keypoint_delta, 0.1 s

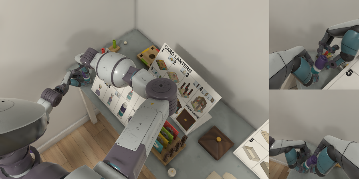R -289 1088 809, 0 100 0, -52 0 85, 16, tips 20 31 152, 23 81 154, 9 54 89. L -296 1157 803, 80 50 32, 37 0 -93, 15, tips 22 -34 153, 23 -83 154, 9 -56 79. Base. Camera 1191, 0 85 53, 100 0 0

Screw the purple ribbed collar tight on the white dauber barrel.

R499499499486500512514500492t504527492i504475492m500500496 L500501500495500514506500487t501477493i504525492m500501501 B500500500
